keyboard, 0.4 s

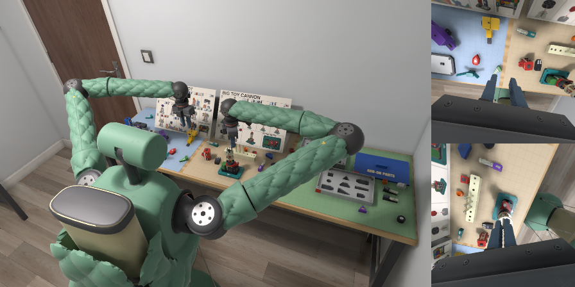R -3 873 1081, 0 100 -1, 7 -1 -100, 5. L -243 846 1244, 0 100 0, 86 0 -50, 27. Camera 1058, -6 62 78, 99 10 0

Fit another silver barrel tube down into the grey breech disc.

R> f9 x5
